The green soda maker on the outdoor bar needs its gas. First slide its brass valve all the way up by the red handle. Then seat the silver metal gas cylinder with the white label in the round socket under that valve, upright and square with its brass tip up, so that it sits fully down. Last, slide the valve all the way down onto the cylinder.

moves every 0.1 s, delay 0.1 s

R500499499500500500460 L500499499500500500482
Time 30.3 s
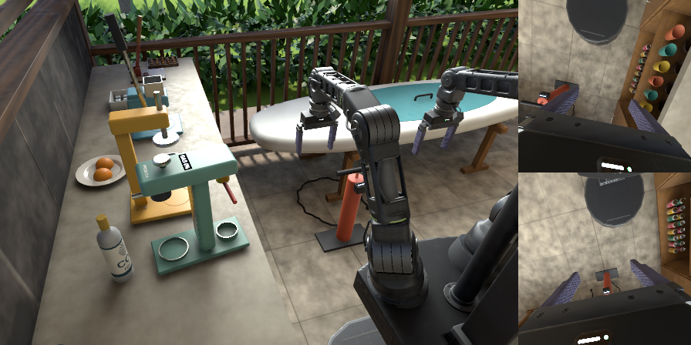C538 R655680512500600500404500472110e687597435 L552680511500600500404500472110e570606429

R496498497500500501460 L498500494501499501500
R490497493499500502460 L495500487502499501500
R479496486499499504500 L490500476504497503500
R466493480498499507500 L484500465506495505500
R457491475497499509460 L481501458507495505500
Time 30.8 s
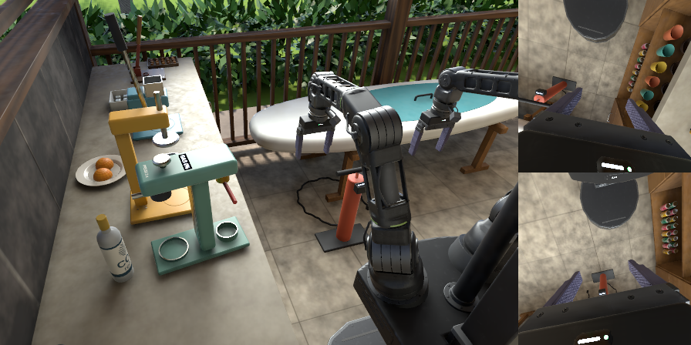C538 R643678505492600497405492471089e689597434 L546680499494600507406497466092e567601415

R453491474496499510460 L480502455507495505500
R453491474496499511460e497499496 L480502453507494506500
R453491474497500511462 L479502452507494506500
R454491473497500510500 L478502451507494506500
R454490474496499510500 L478501451507494507500
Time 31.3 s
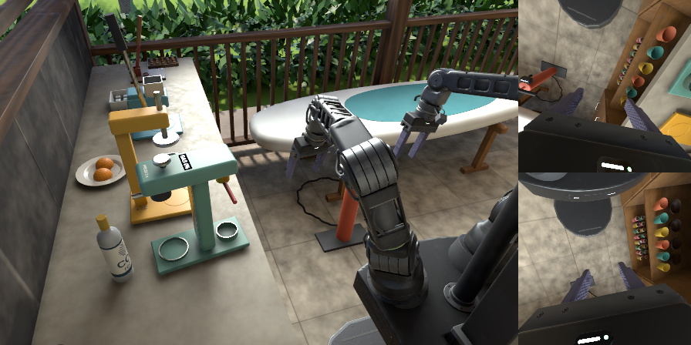C538 R619673492476597491408474471051e687596432 L535682476483597519410493457092e553604379

R454490475496499510500 L477501453507494507500
R454490475497499510500 L475501455506494506500
R454490475497499511500e490499494 L472500457506494505500
R455490475497499511500 L469499460506494505500
R455490475497499510500 L467499460505494506500e512531457
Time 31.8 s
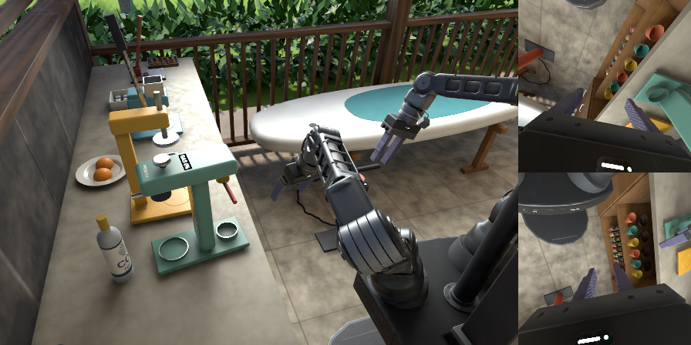C538 R591668476457589483416454471037e681596430 L519682450468590531417490445092e553620348

R455490475496499510500 L465499460505495506500e515532460
R454490475496499511500 L464499460506495506500e520532463
R453489475497499511500 L465499460506494506500e524530467
R453489475497500511500 L465499460506494506500e524531472
R454490476496500511500 L466499461506494505500
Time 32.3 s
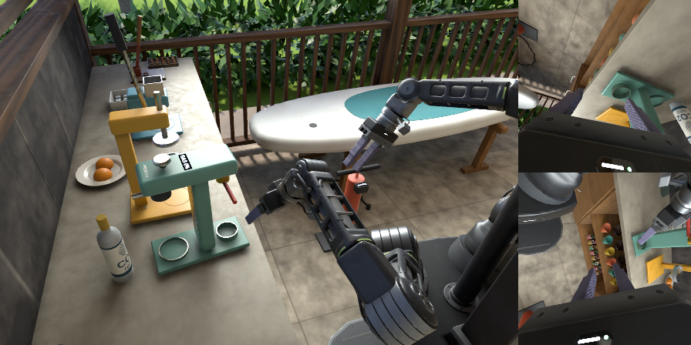C538 R567663463444579478425439474037e672596427 L501682429457582537424489436092e564639328

R455490476496499511500 L467498462506495505500
R455489476497499511500 L466498462506495506500e521528483
R456489477497499511500 L466499462506494506500e522518489
R455489477497499510500 L466499462507494506500e529501495
R455489477497500510500 L463498466507494506500e525487501
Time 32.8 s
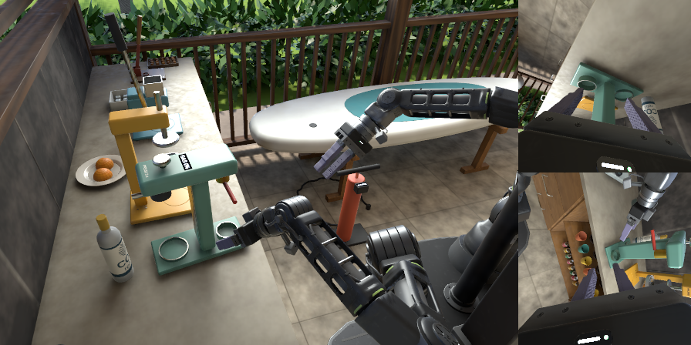C538 R539657448430565471439424477037e661598426 L479682406444571543432491427092e578649321

R456489476496500511500 L458497472507494506500e508489503
R455490477496499511500 L454497482507494506500
R454491478497499511500e474511498 L451498492507494506500
R454492478497499511500e473512497 L449498498507494506500
R454492477497499511500e472514499 L449497500506495506500
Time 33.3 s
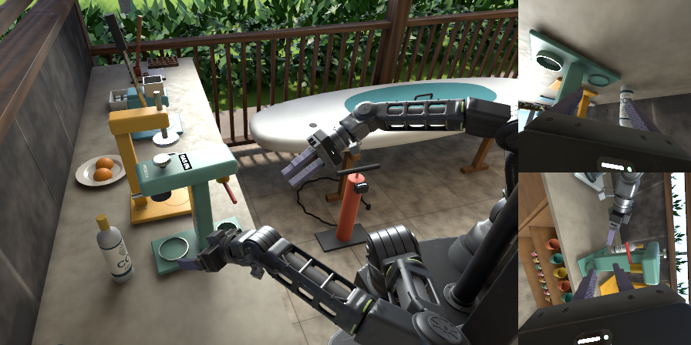C538 R514652434420548465455412482037e647603424 L452682398433559545441494419092e572647322

R455492478497500511500 L448496500507495506500
R457492479497500510500 L447496500507494506500e466506509
R467494484497500508500 L447496500507494506500e466509510
R480496491498500505500 L449496501507494506500e467509512
R490497496499500504500 L461496501506495505500
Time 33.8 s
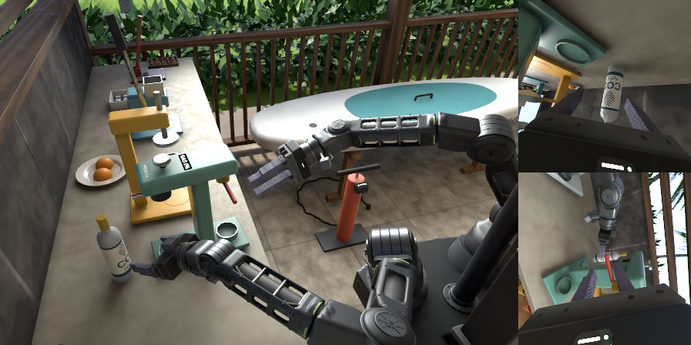C538 R497649425414536463467407486037e635611424 L426681396424547544449499414092e553652327

R496498499 L476497502504497504500
R499498500 L488497502
L495497502501499501500
L498499501
L500499501
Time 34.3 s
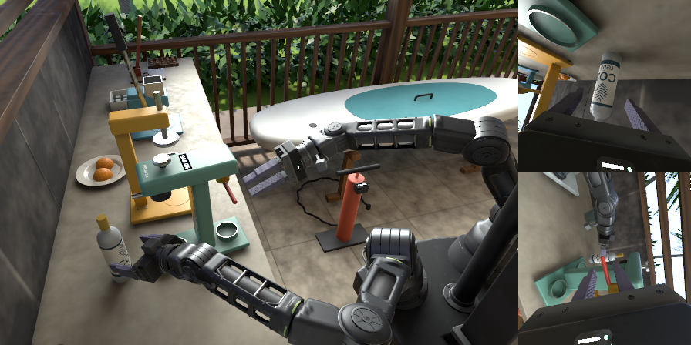C538 R495649424414534463468406487037e634612425 L418680396421543543452500412092e548653329

hold
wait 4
R502499500 L502498501
hold
R502499501
hold
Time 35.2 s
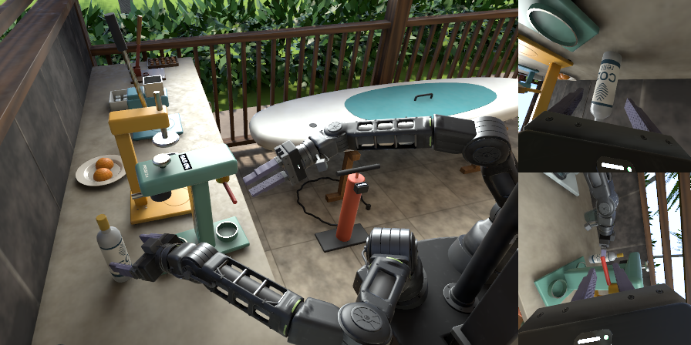C538 R495649424414534463468406486037e634612425 L418680397421542543452500412092e548653329

hold
R501500500 L500499501
R497501498 L496502503
R491504495 L489506507
R482508493 L479511511
R477510491500500500494 L472514515500500501482
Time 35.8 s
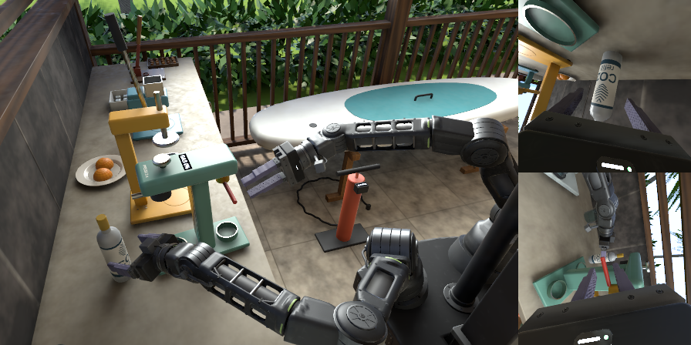C538 R492650423414534463468406486037e630615424 L414682399421543544452500412092e543654332

R477510490 L472514515
R481507491 L477512513
R489504495500500501500 L486507509
R495502498 L493503505
R499500499 L498500502
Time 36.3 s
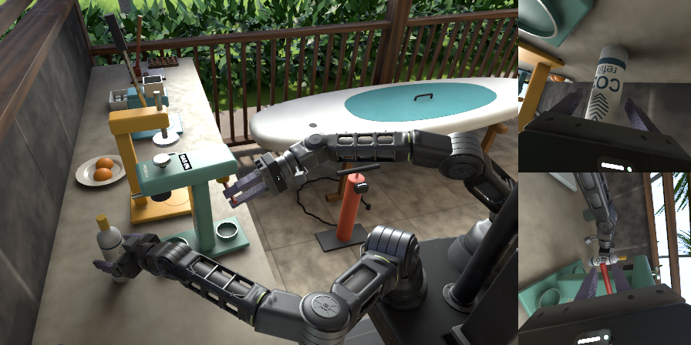C538 R481655418414534463468406486031e622623424 L401689405420542544452500412077e533659340

hold
L501499500
R501499500500500500469 L501499500500500500460
L501499500500500500460
L501499500500500500460
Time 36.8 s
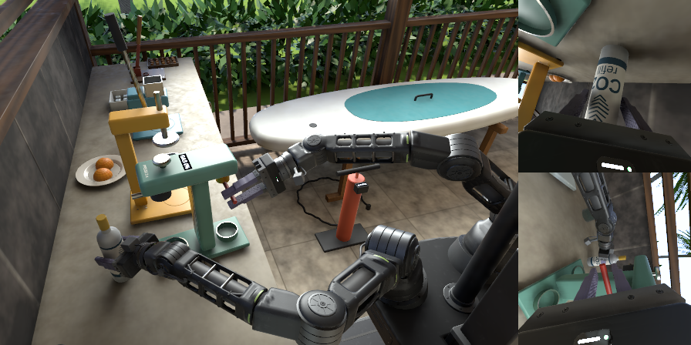C538 R481655418414534463469406486031e622623424 L401689406420542544452500412061e532659340

L501499500500500500467
hold
hold
hold
hold
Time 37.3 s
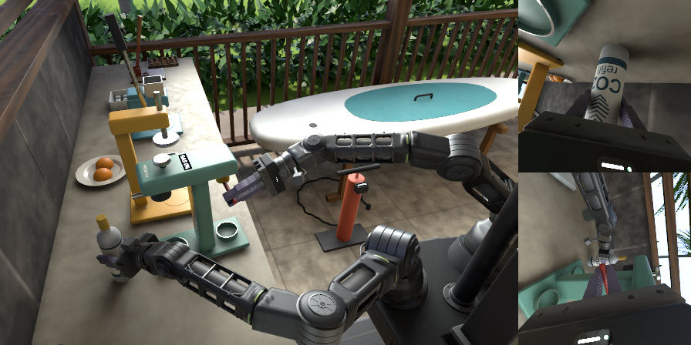C538 R481655418414534463469406486011e622623424 L401689406420542544452500412057e532659340

R502499500
R502495500 L501497500
R502490500 L501494500
R502483500 L502489500
R502480500 L502484501
R502481500 L502483501500500501500
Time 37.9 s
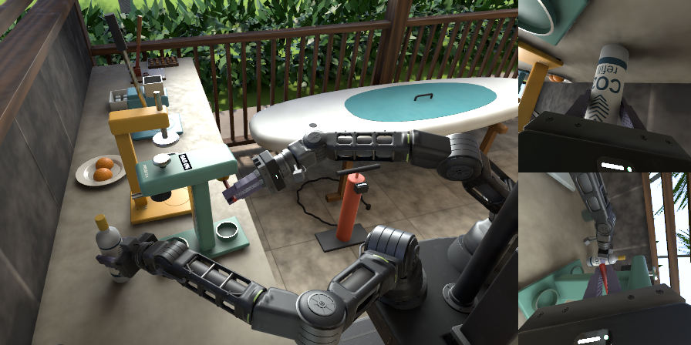C538 R481651418414535463468406486011e623622423 L401687405421543544452500412057e532658340

R502485500 L502483500
R502489500 L503485500e498501501
R502492500 L502489500
L502493500
hold
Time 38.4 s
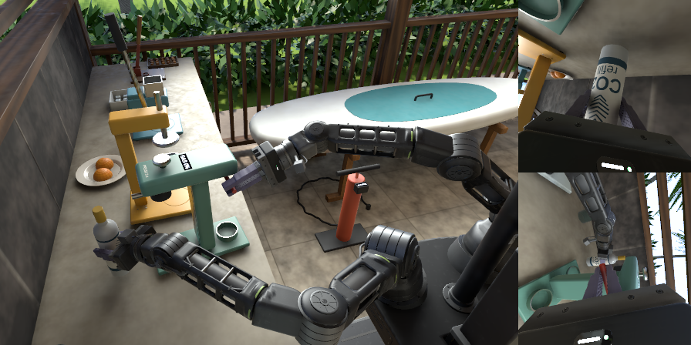C538 R481646418414535463468406486011e623622423 L401682405421542543452500412057e533657340

R502497500 L502496500
R502498500
hold
hold
R502499500500500501521
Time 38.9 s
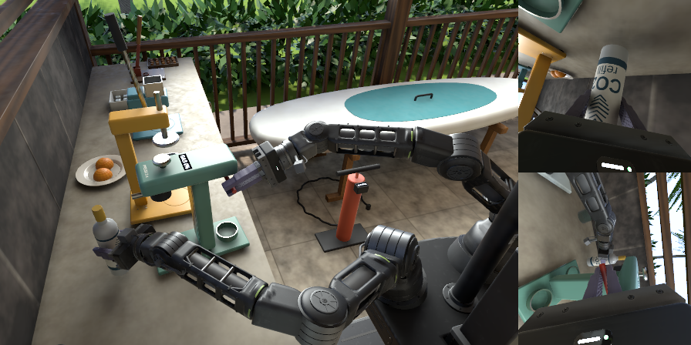C538 R481646418414535463468406486011e623622423 L401681405420542543452500412057e533657340

hold
hold
hold
hold
hold
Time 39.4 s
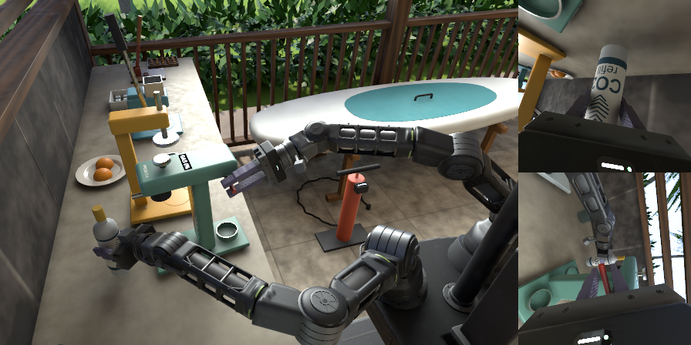C538 R481645418414534463469406486032e623622424 L401681405420542543452500412057e533657340

hold
hold
R505498501e499501497 L505497498500498501500
R511496504e504495497 L509496493500496501500
R521492508500500500528e513485499 L517495485500492500500
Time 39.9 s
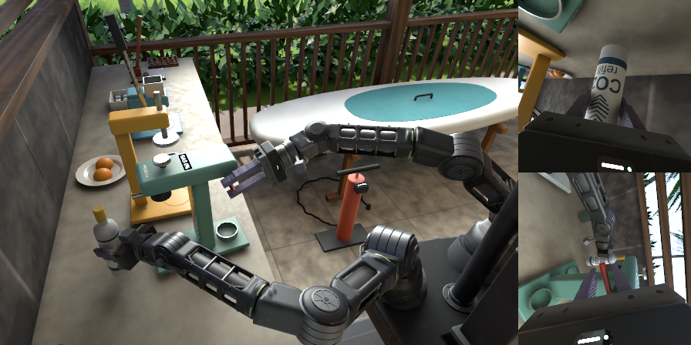C538 R483645419414534463469406486032e624621423 L402681404419542541455500411057e535654339

R532487513e523477501 L527496477500487499500e525470490
R540484516e530474503 L534497473500484499500e528482485
R544484519e533475504 L536496470500482500500e527496482
R544487523e532478506 L537496474500482500500
R543493527e530482509 L540495481501482500500
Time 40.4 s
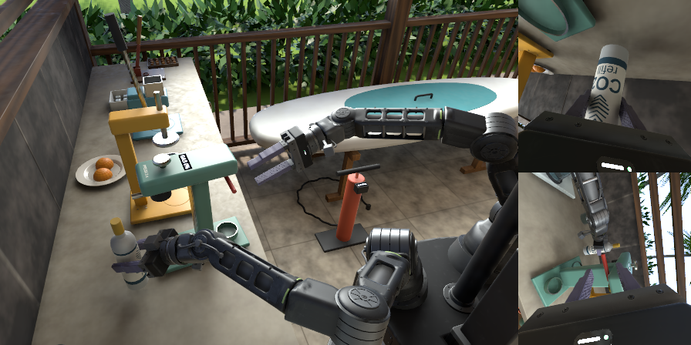C538 R503638429413534463469406486059e642606425 L420680390411543515483499401057e550645331

R541499532e526486512 L544495490501482501500
R540502536e523490513 L549495498500482501500
R539504539e521493514 L553495502500481500500
R539505539e519494514 L554495504500481500500e502475512
R539505538e518495513 L554495504500482500500e504458523
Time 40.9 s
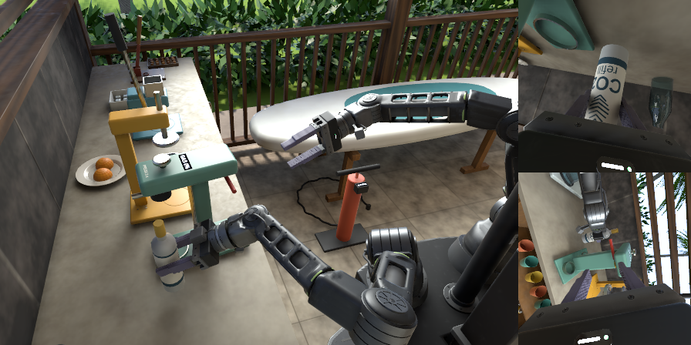C538 R525639448414534463469406486060e656600432 L447679389411542484517500402057e556638332

R538505537e516497512 L554496505500482500500e505450533
R538505537 L553496509500483500500e507445545
R538504537 L551495516500485500500e514440560
R535503534 L545496519499487500500e517446564
R530504528 L537498519499490499500e515462558
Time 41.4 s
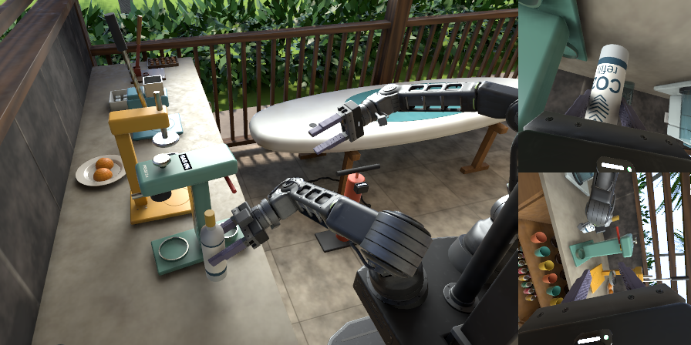C538 R546642470414534463469406486060e665599439 L476678398419542458546500411057e563609357

R526503524 L531497517500491500500e515473549
R524502521 L529497515500492500500e515481543
R522502520 L526497514500494500500e514487536
R521501518 L523496513500495500500e514491531
R520501517 L522496512500495500500e514493529
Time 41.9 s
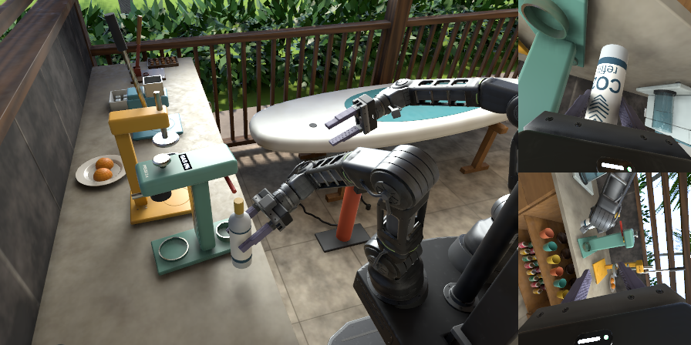C538 R557643481414534463469406486060e668599443 L488678406424542450555500417057e570598379

R520502519 L520496515500495500500e512494529
R523502521e508503513 L516495521e509495530
R526502523e513504517 L513495527500499501500e508497530
R524502521e512504515 L508496533500502501500e502500528
R518502516e509504512 L499497538500505500500e494502525
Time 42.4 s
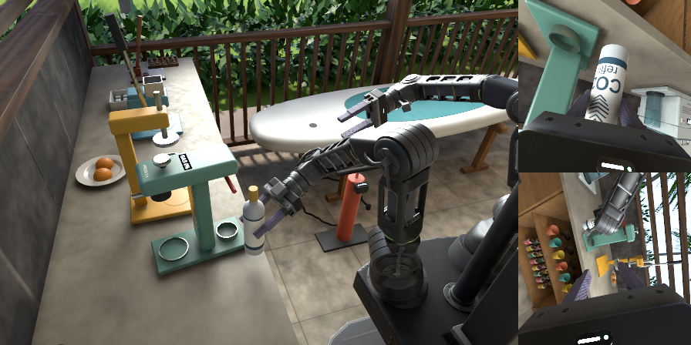C538 R570645494414534463469406486060e673601450 L495678422425542448557500418057e573596395

R512500509e506503508 L493497537500506500500e493503521
R507499504e503502504 L494497527500505501500e501502518
L497497517500504501500e510500516
L499496509e512499512
L501496504500501500500e509499507
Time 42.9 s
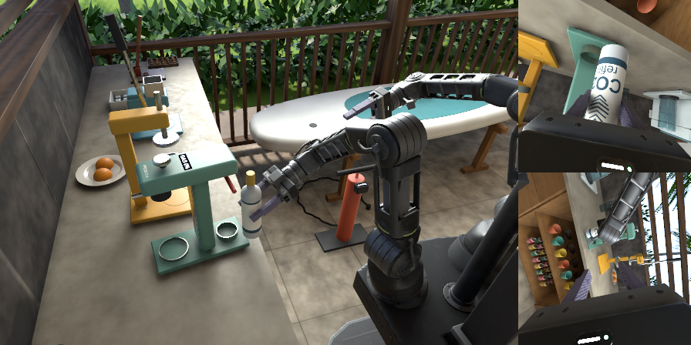C538 R572645496414534463469406486060e675602452 L492678433422542454551500414057e574597404

hold
hold
L501497499
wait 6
R501499498 L502497498
hold
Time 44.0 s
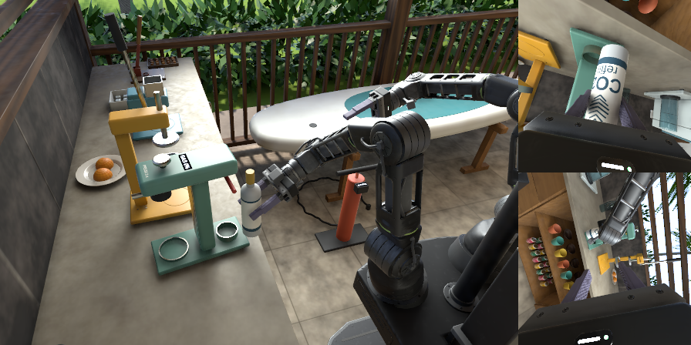C538 R572645496414534463469406486060e675601452 L492678433422542454551500414057e575597404

hold
hold
L500494504497500506500e515502521
L497492510495500511500e531506543
L490492513494500514500e535514557
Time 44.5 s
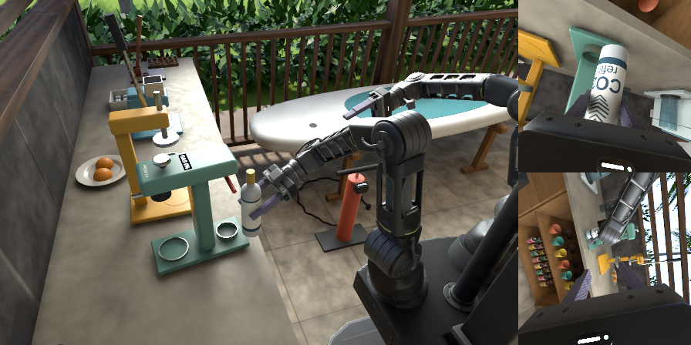C538 R572645496414534463469406486060e675601452 L492677434420536453551501414057e582598414

L482492514494500515500e530522558
R501499498 L477495507495500512500e521526551
L475499501496501508500e514525541
L481503496498501505500e511521530
L490506495e512519523
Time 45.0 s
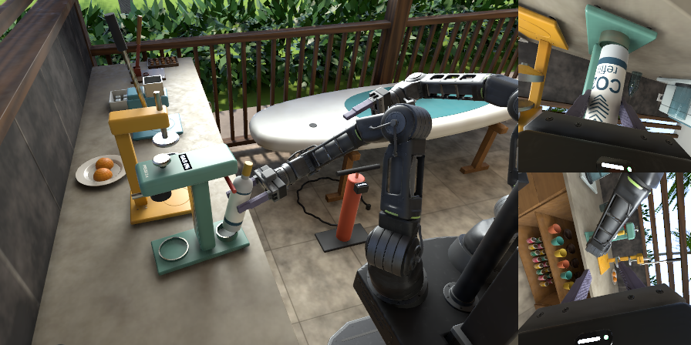C538 R572645496414534463469406486060e675601451 L480676439414514450550503414057e592611440

L498504498e512513515
L503502500e509508508
L505501500e506503503
L504500500501500499500e502499499
L500500498502500496500
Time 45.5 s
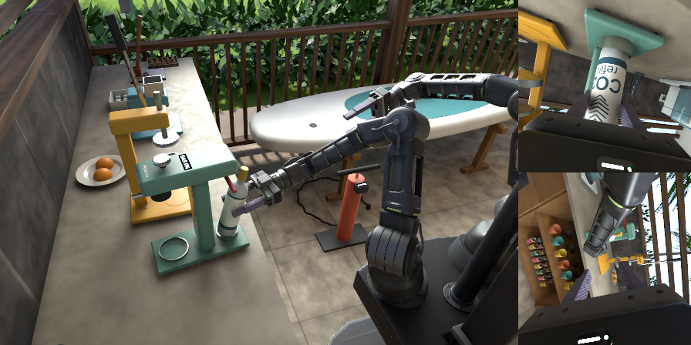C538 R572645496414534463469406486060e675601452 L480680438414513451550503414057e596615445

L496501496503500494500
L493502495504500491500
L491503495505500489500
L491503495505500489500
L492504496505500490500
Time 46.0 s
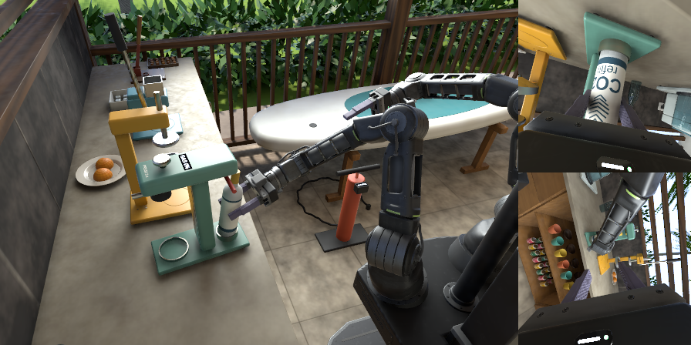C538 R572645496414534463469406486060e675601452 L476682436418531452551501414057e588607435

L494503497503500493500
L497501498502500496500
hold
hold
L502499500
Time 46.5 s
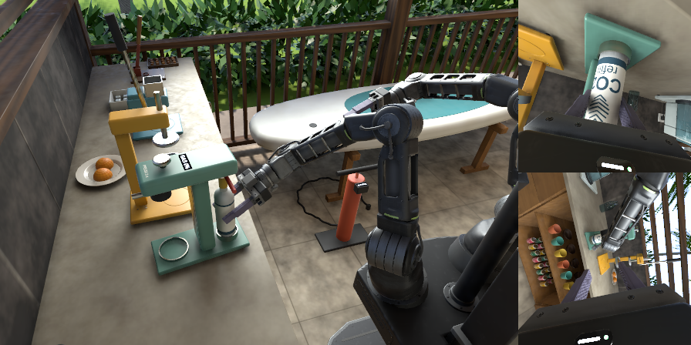C538 R572645496414534463469406486060e675601452 L473684435422541454551500414057e584605431

hold
L501498499
hold
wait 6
L502497499500500501523
L501499499500500500500
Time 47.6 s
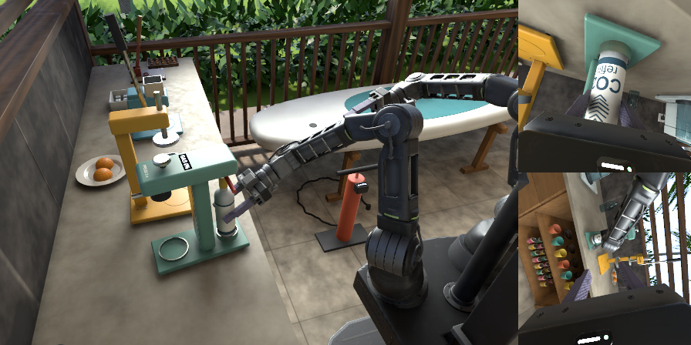C538 R572645496414534463469406486060e675601452 L473684435422541454551500414057e584605431

hold
hold
hold
hold
hold
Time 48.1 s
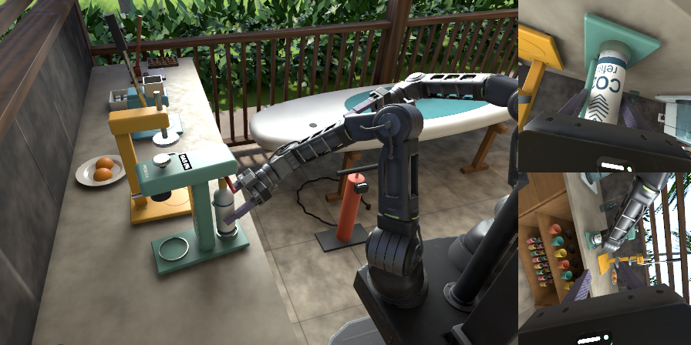C538 R572645496414534463469406486060e675601452 L473684435422541454551500414080e584605431

L504498501
L510496504
L519492509
L528486514500500500460
L533479512500501499460
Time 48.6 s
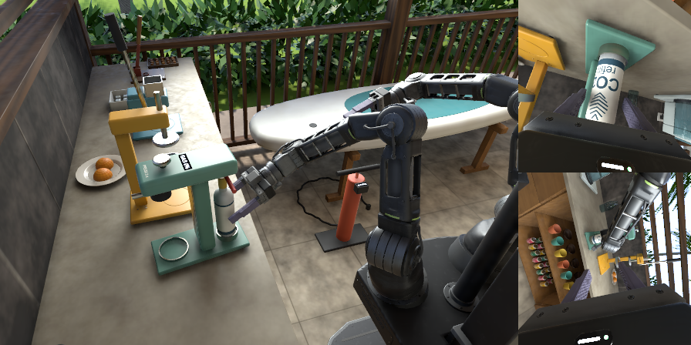C538 R572645496414534463469406486060e675601452 L479682439422541454551500414080e588603428

L533472503500503499460e514485463
L531467493501505498500e522487455
L528462484501505497500e534492453
L523458478501504498460e534497453
L514458474500502499460e528501459
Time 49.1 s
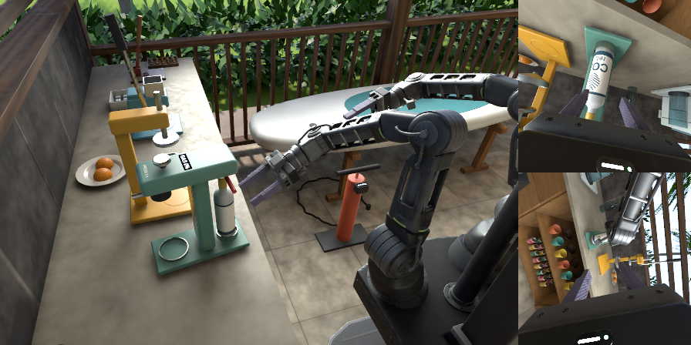C538 R572645496414534462469406486060e675601452 L497662436420546462543500409055e603598403

L507458470499499500460
L504457468499497501461
L498460470500499501500
L487466474500502500500
L477475480500503499500
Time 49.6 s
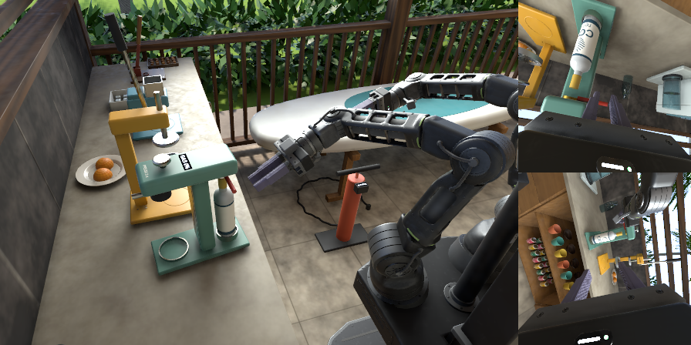C538 R572645496414534462469406486060e675601452 L497643422420546463542500409014e612600388

L471486487
L470496492
L474505495
L481512497
L488517498
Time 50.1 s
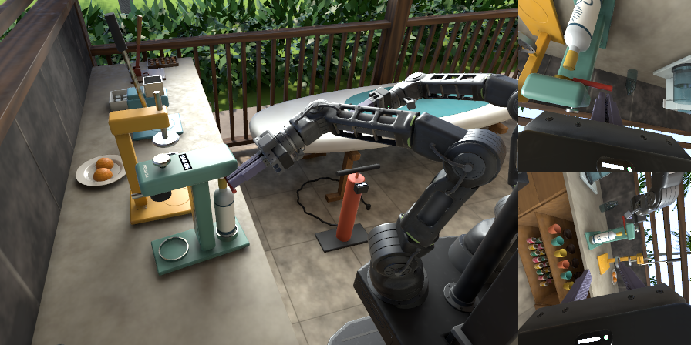C538 R572645496414534463469406486060e675601452 L481641416420547464541499409003e604597391

L495520499
L499523499
L500522499
L501517499
L501510499
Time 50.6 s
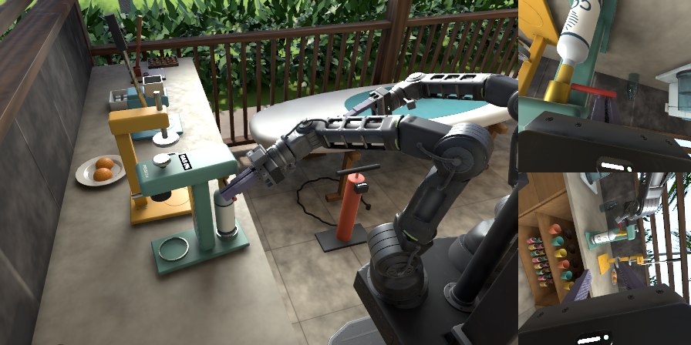C538 R572645496414534463469406486060e675601452 L480651416419547464540500409003e601597393

L502506499
hold
hold
L502502499
L504497500
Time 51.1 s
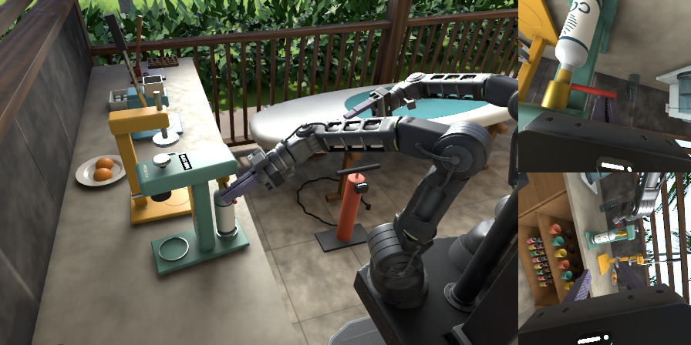C538 R572645496414534463469406486060e675601452 L480651416419546464540500408003e601597394

L510488503
L518478507
L528476510
L535480513500500500540
L538485515500500500540
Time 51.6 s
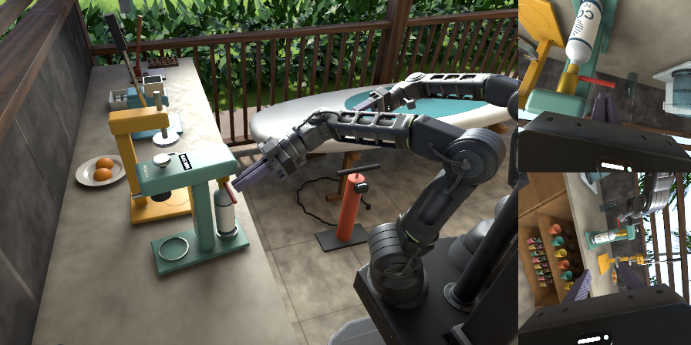C538 R572645496414534463469406486060e675601452 L491642421419547465540500408003e608599389

L537489515500500499540
L529493511500500499540
L518496506500500500540
L508498502500500500540
L502500500500500500540
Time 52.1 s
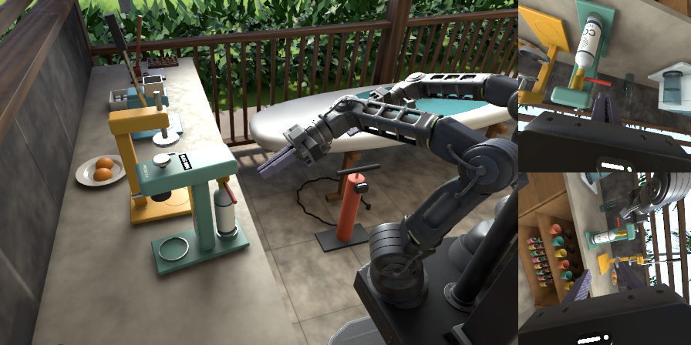C538 R572645496414534463469406486060e675601452 L504639427419547465540500408003e614601386

L500500499500500500540
L500500499500499500540
L501499499500499500540
L501499499501500500540
L500499499501500500540
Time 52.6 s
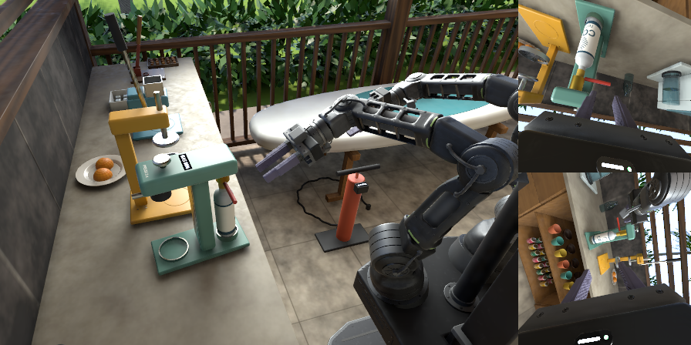C538 R572645496414534463469406486060e675601452 L504639427419547465540500408046e614601387

L500500499500500500534
hold
hold
hold
hold
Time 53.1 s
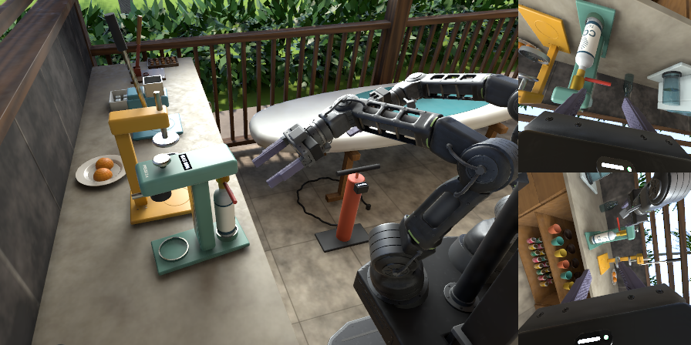C538 R572645496414534463469406486060e675601452 L504639427419547465540500408080e613601387

hold
hold
hold
hold
hold
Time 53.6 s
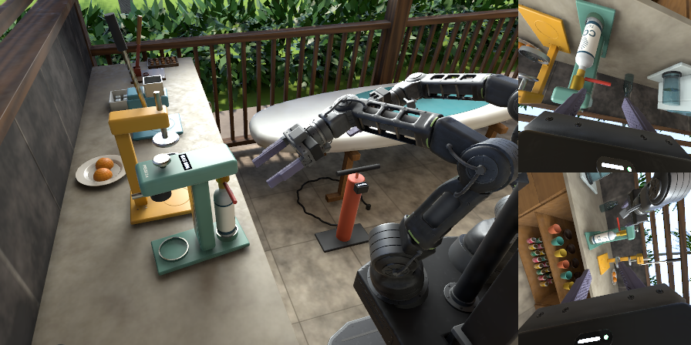C538 R572645496414534463469406486060e675601452 L504639427419547465540500408080e613601387

hold
hold
hold
hold
hold
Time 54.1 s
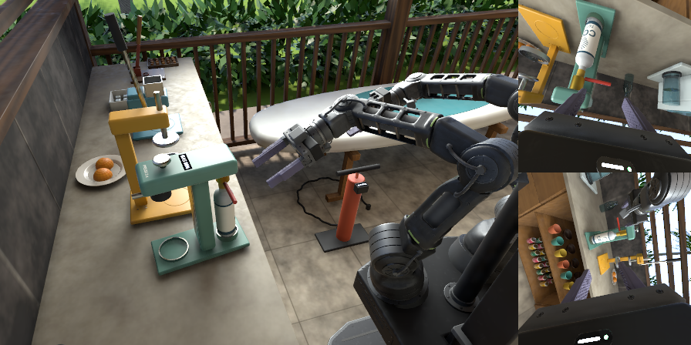C538 R572645496414534463469406486060e675601452 L504639427419547465540500408080e613601387

done
